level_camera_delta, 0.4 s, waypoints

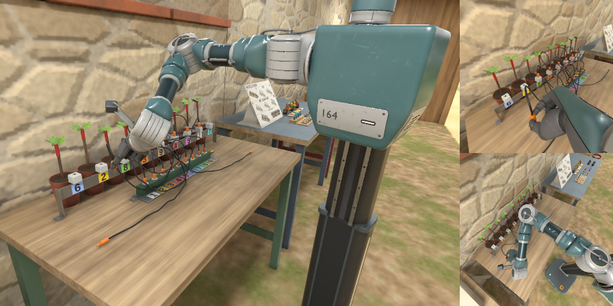R -309 339 730, -63 78 -1, -2 0 100, 1, tips 14 36 124, 16 59 125, 6 45 63, -10 43 57, -22 42 51. Base. Camera 558, 2 37 93, 100 -6 0

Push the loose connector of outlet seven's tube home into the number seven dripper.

R501500502500500500499t500506498i501494498m500500500r500500500l500500500 B468492500
